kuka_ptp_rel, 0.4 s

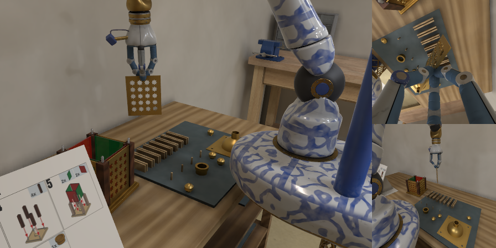R joints -19 26 -12 89 1 68 60, 535 63 287, -2 -8 -100, 60 -80 5, 0, tips 0 -9 146, 5 3 145, -5 3 146. Torso joints 577. Base. Camera -58 820 542, 46 -80 -39, -85 -52 6

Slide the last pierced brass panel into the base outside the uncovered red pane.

PTP_REL {A1 -6.13, A2 5.44, A3 5.82, A4 -12.03, A5 -4.79, A6 7.33, A7 -9.66}
GRIP(24.2)
